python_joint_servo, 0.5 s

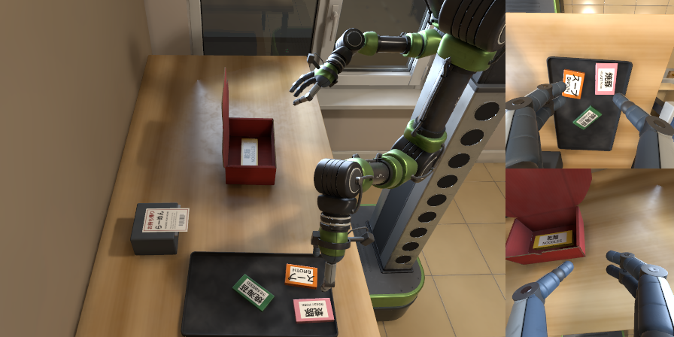R joints -4 -46 140 50 -53 66, 344 -139 148, 72 2 -70, -6 -99 -9, 47, tips 0 -33 145, 12 32 146, -12 32 147. L joints 36 -3 121 -29 -90 -138, 361 489 131, 0 -1 -100, 8 100 -1, 68, tips 0 43 146, 12 -42 146, -12 -42 147. Torso joints 659. Base. Camera 568 948 928, -6 -69 -72, -100 5 3
right.servo_j([-0.067, -0.806, 2.441, 0.873, -0.932, 1.145])
right.gripper.move(0.047)
right.move_thumb(0.000, -0.033, 0.145)
right.move_index(0.012, 0.032, 0.146)
right.move_middle(-0.012, 0.032, 0.147)
left.servo_j([0.629, -0.047, 2.116, -0.501, -1.572, -2.414])
left.gripper.move(0.068)
left.move_thumb(0.000, 0.043, 0.146)
left.move_index(0.012, -0.042, 0.146)
left.move_middle(-0.012, -0.042, 0.147)
torso.move(0.659)
base.move(0.000, 0.000, 0.000)

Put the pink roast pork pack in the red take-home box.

right.servo_j([-0.069, -0.806, 2.441, 0.871, -0.930, 1.147])
right.gripper.move(0.048)
left.servo_j([0.721, 0.010, 2.049, -0.517, -1.568, -2.400])
left.gripper.move(0.069)
left.move_index(0.012, -0.041, 0.146)
